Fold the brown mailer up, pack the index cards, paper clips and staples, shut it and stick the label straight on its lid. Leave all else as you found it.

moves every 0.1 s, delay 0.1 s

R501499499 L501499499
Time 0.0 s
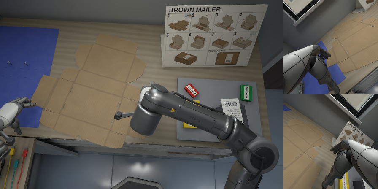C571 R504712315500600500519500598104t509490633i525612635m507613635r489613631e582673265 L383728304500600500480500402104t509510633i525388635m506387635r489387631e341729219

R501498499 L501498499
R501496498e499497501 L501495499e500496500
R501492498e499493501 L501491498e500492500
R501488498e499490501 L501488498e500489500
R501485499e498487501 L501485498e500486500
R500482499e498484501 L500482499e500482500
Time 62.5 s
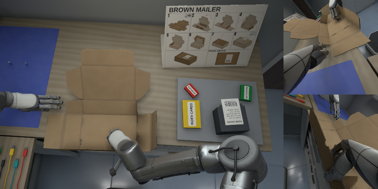C571 R476752279509599489438514577060t512512634i525587635m507591635r489590631e566657259 L381753319494600498402493479039t530395601i529346604m505335610r481344605e343682235

L536509522
Ri502518499 L536512507
Ri502519499 L520506502
hold
Ri502518499m500501502
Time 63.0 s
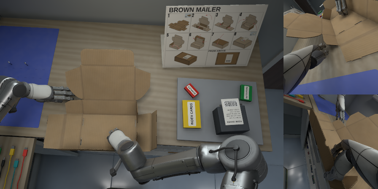C571 R476752278509599489437514577061t512513634i525588636m507591635r489590631e566657259 L393756330490599497403490478039t530395601i529346604m505335610r481344605e356684246

Rt500500499
hold
L501500500
L501501501
Ri501516498m500501501
Rt500501500
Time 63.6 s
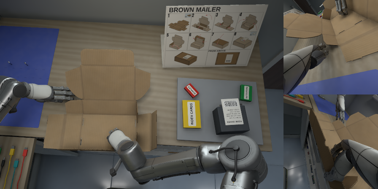C571 R476752279509599489437514577062t512512633i525590636m507590636r489590631e567657258 L393756330490599498403490478039t530395601i529346604m505335610r481344605e356684246

Rt500501501
Ri500513499
Rt500501501m500500502 L500500497
Ri500511500 L500497486500500499500
Ri500510500 L499494475500501498500
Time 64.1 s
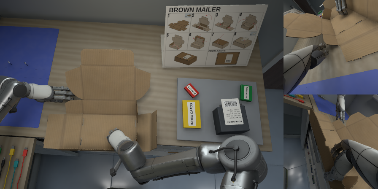C571 R476752279509599489437514577064t512512634i525593635m506590635r489590631e566657258 L393756330490599498403490478039t530395601i529346604m505335610r481344605e356684246

Rt500504500i499501501m500499501r500497500 L499493469501501497500
Rt500509499i499495500m500498499r500496500 L501493469501502496500
Rt501514499i499492500m500497499r500496500 L507491472500502495500
Rt501513499 L514489475500502495500e486499484
Rt500508499i500494500m500499500 L517490476501503495500
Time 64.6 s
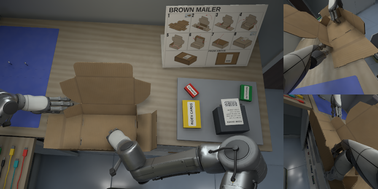C571 R476752279509599489437514577060t513514634i525592635m506588635r489586631e567658258 L394753315496600500402496480039t530395601i529346605m505335610r481344605e344686233

Rt500505500i500496501m500501501 L519493476501503494500
Rt500503500i500497501 L521498479500504493500
Rt500502500m500502500 L524503485500504493500
Rt500501500i500498501 L527507493500504494500i500499500
L529509498500503495500m502498498
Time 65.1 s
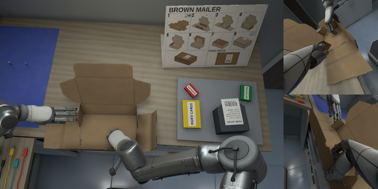C571 R476752279508599489438514577060t512513634i525592635m506587635r489586631e566658258 L405750304507600501401507486039t530395601i529346605m503336612r481344605e341688225

Rt500501500i500499501 L530510498500502497500
Rt500501500 L529510496
L524510498501499499500
L519511502m499500500
Rt500501500 L514511505500498500500
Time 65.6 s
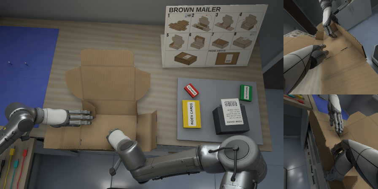C571 R476752279508599489438514577061t512513634i525591635m506589635r489586631e566658258 L418755303512599501401512488040t530395601i529345605m505334610r481344606e348694227

Rt499500500 L511509507500498500500
L506506505
L502500501r499500500
L491491494500501501500
Rt500501500 L480483490500503501500
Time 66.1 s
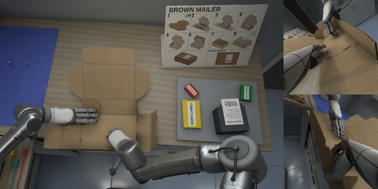C571 R476752279508599489438514577062t512512634i525591635m506589635r489586631e566658258 L424759306513599502402513486040t530395601i529345605m504334610r482343605e352697228

L472482495500503501500r499500500
L467485503499501502500
L464487502499498505500i500500499
L466487497499496506500
L479491495499497504500r501500500
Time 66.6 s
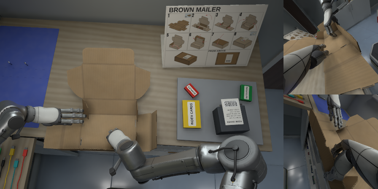C571 R476752279508599489438514577062t512512634i525591635m506589635r489586631e566658258 L410752304510599502401510488040t530395601i529345605m504334610r480343605e343690225

Rt500502500
hold
hold
hold
Rt500501500
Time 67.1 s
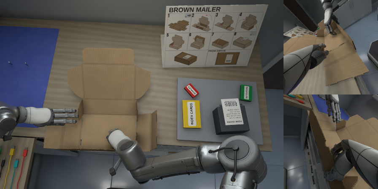C571 R476752279508599489438514577062t512512634i525591635m506589635r489586631e567658258 L403749303506600501401506485040t530395601i529345604m504334610r481343605e339687224

hold
Le506508499
Le512517496
L501500500e513518496
Le508509499
hold
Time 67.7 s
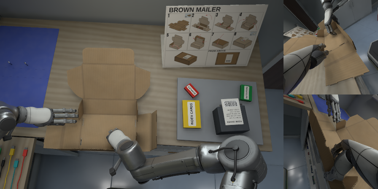C571 R476752279508599489438514577062t512512634i525591635m506589635r489586631e567658258 L403749303506600501401506485040t530395601i529345604m504334610r481343605e343692222

hold
hold
L485510490501499496500
L469520480501498492500
L464521470501496493500i500500501
L468516465501496496500
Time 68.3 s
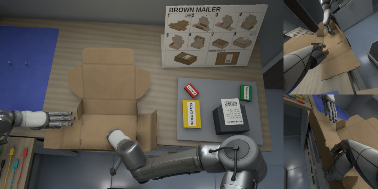C571 R476752279508599489438514577062t512512634i525591635m506589635r489586631e566658258 L396754299511599502402512484040t530395601i529345604m504334610r481343605e340694215

L475509460500496499500
L480503456499495502500
L486500453499494503500
L491500451499494502500
L496501450500493501500i500500499
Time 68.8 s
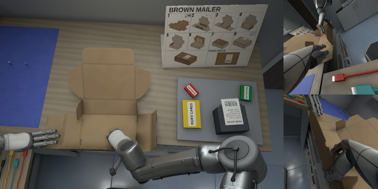C571 R476752279508599489438514577062t512512634i525591635m506589635r489586631e567658258 L384758280513599503404513476040t530395601i529345605m504334610r481343605e330691191

L501501451500493500500
L510501455499494500500e501497454
L519501462499494500500
L533501477
L541501493i500500501
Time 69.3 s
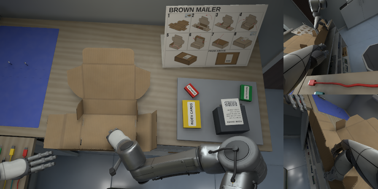C571 R476752279508599489438514577062t512512634i525591635m506589635r489586631e566658258 L385758253511599505408512463040t530395601i529345604m504334610r481343605e328688165

L529501512500502500500
L511502525500504500500
L502502531500505500500
L500502532500505500500i500500499
Rm500501500 L500501532500505500500r499500500e504506534
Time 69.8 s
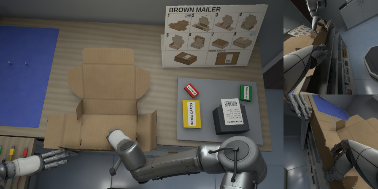C571 R476752279508599489438514577062t512512634i525591635m506589635r489586631e566658258 L397760259511599504407512466040t530395601i529345605m504334610r482343605e333694174

Rt500502500 L501499532500505500500i500500499r498500500
L503499531500506500500r497500500
Rt500503500 L506499529500507500500
Ri500498500m500499500 L515499525500509500500m499500500r499500500
L523499520500510500500r501500500
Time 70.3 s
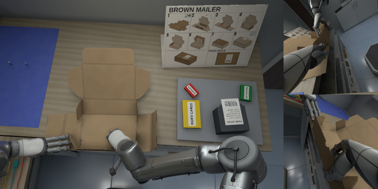C571 R476752279508599489438514577062t512512634i525591635m506590635r489586631e566658258 L398760276512599503403512478040t530395601i529345604m505334610r480343605e335696193

Rt500503500 L527499517500511500500r501500500
Rt500503500i500499501 L529498514500512500500
Rm500500501 L529498509500511500500
Rt500502500 L528499503500509500500i500499500
L524500498500506501500
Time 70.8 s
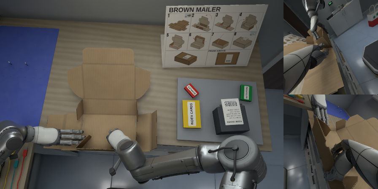C571 R476752279508599489438514577062t512512634i525591635m506589635r489586631e566658258 L411760285513599500401513498039t530395601i528346605m504334610r481343605e343699210

L520500495500504501500
L517499494501502500500i501500500
L516499493501502499500i502501500
L510499496i502501500
L502500499i503499498
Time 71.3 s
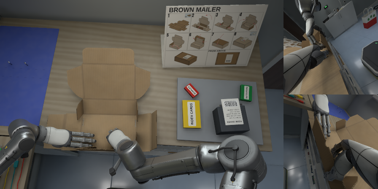C571 R476752279509599489438514577062t512512634i525591635m506589635r489586631e566658258 L421760283512599500401512505039t530395601i527346606m504334610r481343605e347701213

L490500503500499501500i504498498
L478500506500497501500i505497497
L470499505500494500500
L468499500500491500500i502499499
L468500492500489500500
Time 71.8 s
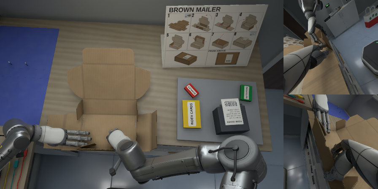C571 R476752279508599489438514577062t512512634i525591635m506589635r489586631e566658258 L414760284512599500401512501040t530395601i530345604m504334610r481343605e344699212

L473500487500488500500
L484500490500492500500i498501501
hold
hold
L501500500
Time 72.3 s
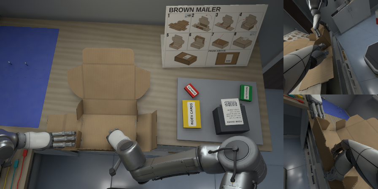C571 R476752279509599489438514577062t512512634i525591635m506590635r489586631e566658258 L403760281513599502402513485040t530395601i530345604m504334610r481343605e338697201

hold
L498497499
L484488499500501500500
L470477499500502499500e484484496
L470466501501502497500
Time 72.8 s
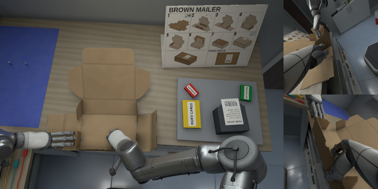C571 R476752279508599489438514577062t512512634i525591635m506589635r489586631e566658258 L400758280513599502402513486040t530395601i529345604m504334610r481343605e336695200

L479459505501500496500
L487455509500499495500
L492456510500498495500
L497471506
hold
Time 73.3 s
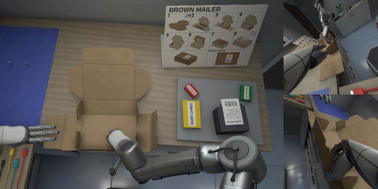C571 R476752279508599489438514577062t512512634i525591635m506589635r489586631e566658258 L389737284520598504403520486040t530395601i529345604m504334610r481343605e327685199

hold
hold
L501499500
hold
L501498500
hold
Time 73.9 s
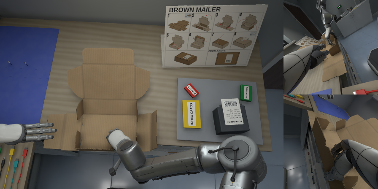C571 R476752279508599489438514577062t512512634i525591635m506589635r489586631e566658258 L389734284521598503403521485040t530395601i529345604m504334610r481343605e327684200

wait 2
Lt499503504i500501501
Lt493529524i498503503m501502501r501501501
Lt485572535i497505504m501510504r503504502
Lt480611521i497510506m502520505r505505501
Lt483609495i498506503m501518501r506511503
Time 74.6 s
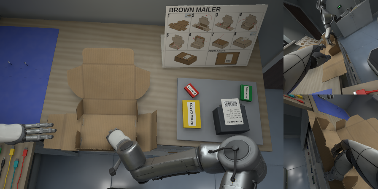C571 R476752279508599489438514577062t512512634i525591635m506589635r489586631e566658258 L389734284521598503403521485054t526411616i528347606m505336611r482344606e327684200

Lt490571482i499506502m501508496r504505499
Lt496537481m500502496
Lm500501498r501502499
Lm500502500
hold
hold
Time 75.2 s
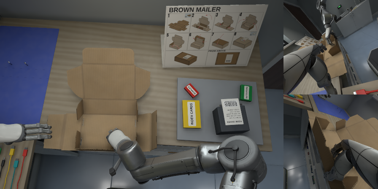C571 R476752279508599489438514577062t512512634i525591635m506589635r489586631e566658258 L389734284521598503403521485104t506539615i525358612m506357612r489356608e327684200

L505502495501498497500t500499501i500503504m500504504r500504504
L509504489502496493500t501495504i500507507m500507507r500507507
L511504486502495492500t501492507i500510509m500510509r500510509
L511504487503495492500t501490509i500511509m500510509r500511509
L511505488503494491500t501490508i500511509m500511509r500511509
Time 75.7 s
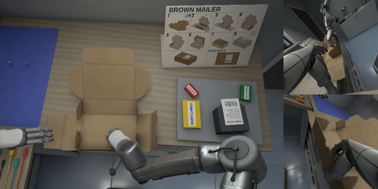C571 R476752279509599489438514577062t512512634i525591635m506590635r489586631e566658258 L392735280529595507407530480104t506533620i525366620m506366620r489365616e328687193

L511505488502494491500t501490505i500511508m500511508r500511508
L510505488502495492500t501490504i500511508m500511508r500511508
L510505487503495492500i500511507m500511507r500511507
L511505487503495492500t501495501i500511506m500511505r500511506
L511505487503495492500t501496502i500511504m500511503r500511503
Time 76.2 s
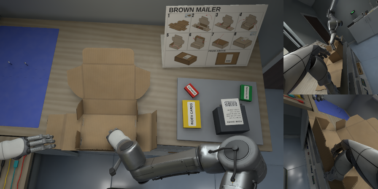C571 R476752279508599489438514577062t512512634i525591635m506589635r489586631e566658258 L397738274542590515414544474104t508518629i525381632m506381632r489381628e331694181

L511506488502495492500t501494503i500511502m500511501r500511501
L511507488502494491500t501494503i500510500m500510500r500511500
L510511490503494492500t501492503i500510500m500510500r500510500
L509515492502494493500t501491502i500510500m500510500r500510500
L507521497501494496500t501490501i500510500m500511500r500510500
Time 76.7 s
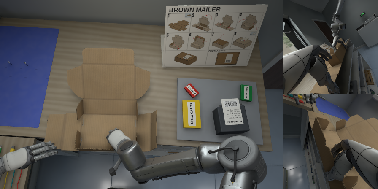C571 R476752279508599489438514577062t512512634i525591635m506590635r489586631e566658258 L403742269553582524425558468096t509510633i525399635m506399635r489399631e339701168

L505527501501493498500t501491500i500510500m500511500r500511500
L504528504501494499500t501492500i500510500m500511500r500510500
L502526506500495500500t501491500i500505500m500505500r500505500
L502516511500496501500t502490500i500504500m500504500r500503500
L503505515t502489500
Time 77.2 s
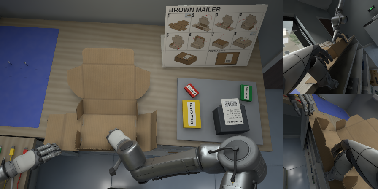C571 R476752279508599489438514577062t512512634i525591635m506589635r489586631e566658259 L405756270554578531432562460063t511494634i525414636m506415635r489414631e348708164

L503499517t502490500
L503498517t500490500i499506499m500503500
L503498517t500499500i500501500m501500500
L503498516500500500500t500499500i500499500
L502498510
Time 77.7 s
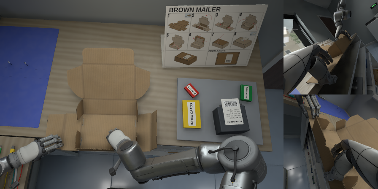C571 R476752279508599489438514577062t512512634i525591635m506589635r489586631e566658259 L406756279553579532432562460047t513482634i525419635m506418635r489415631e350711172

Lm500499500
hold
hold
L500492500500501500500
L500483500500503500500
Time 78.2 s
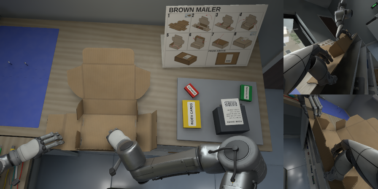C571 R476752279509599489438514577062t512512634i525591635m506589635r489586631e566658259 L407756281553579532433562460050t513483634i525417635m507416635r489415631e350711174

L501476500500506500500
L502472501500509500500
L505468503500512500500
L509465503500514500500e484485527
L513465503500514500500
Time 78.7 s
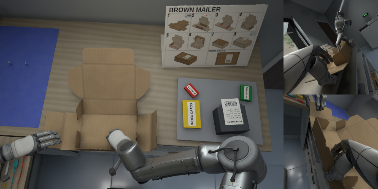C571 R476752279509599489438514577062t512512634i525591635m506589635r489586631e566658259 L408742281557579524427562470050t513483634i525417635m507416635r489415631e344706179

L516466502500513500500
L520468502500511500500
L524471502499509500500t500498500
L528474501499507500500t500497500
L530476501500505500500
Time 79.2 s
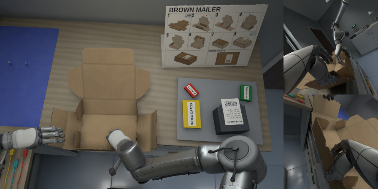C571 R476752279509599489438514577062t512512634i525591635m506589635r489586631e566658258 L418725282560579511422561485051t513484634i525417635m507416635r489415631e339701193

L532481500
L534487499t500497500
L534493498
L532499498
L530504498
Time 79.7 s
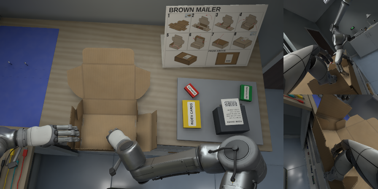C571 R476752279509599489438514577062t512512634i525591635m506589635r489586631e566658258 L435718282560579509422561488050t513482634i525417635m507416635r489415631e343702201

L528506498
L526508499
L524509499
L521510500t501496500
L517511500
